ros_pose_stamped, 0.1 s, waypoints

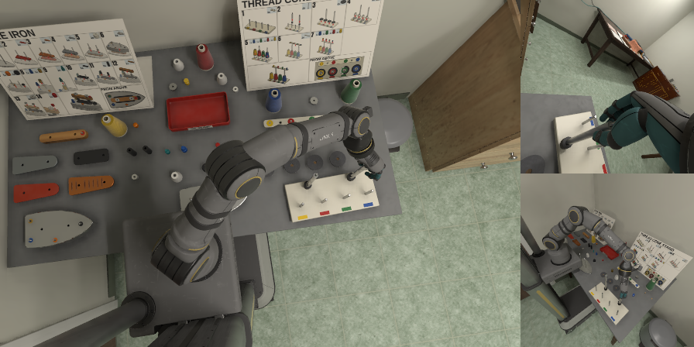R 218 -492 172, 0 0 -100, -79 -62 -1, 17, tips 13 25 105, 18 54 105, 3 54 105. Base. Camera 60 -174 1095, 19 -3 -98, -15 -99 0
pose: {position: {x: 0.2181, y: -0.4920, z: 0.1722}, orientation: {x: -0.899, y: 0.438, z: -0.001, w: 0.003}}
gripper: {position: 0.0169}
thumb: {thumb_x: 0.0132, thumb_y: 0.0245, thumb_z: 0.1046}
index: {index_x: 0.0181, index_y: 0.0540, index_z: 0.1050}
middle: {middle_x: 0.0034, middle_y: 0.0539, middle_z: 0.1048}
base: {forward: 0.0000, left: 0.0000, turn_left: 0.000}

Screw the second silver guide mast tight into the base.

pose: {position: {x: 0.2193, y: -0.4874, z: 0.1712}, orientation: {x: -1.000, y: 0.008, z: 0.001, w: 0.004}}
gripper: {position: 0.0167}
thumb: {thumb_x: 0.0132, thumb_y: 0.0247, thumb_z: 0.1036}
index: {index_x: 0.0181, index_y: 0.0537, index_z: 0.1050}
middle: {middle_x: 0.0034, middle_y: 0.0540, middle_z: 0.1048}
base: {forward: 0.0000, left: -0.0002, turn_left: 0.000}
